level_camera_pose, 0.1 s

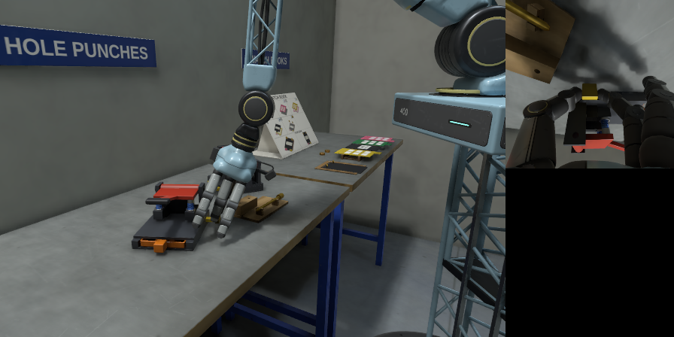R -91 336 824, -37 93 0, -8 -4 -100, 24, tips 0 -25 175, 30 100 175, 0 22 178, -30 97 176. Base. Camera 378, 0 26 96, 100 1 0
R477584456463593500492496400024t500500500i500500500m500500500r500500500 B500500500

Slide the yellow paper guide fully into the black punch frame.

R477584456463593500492496400026t500498500m500502499
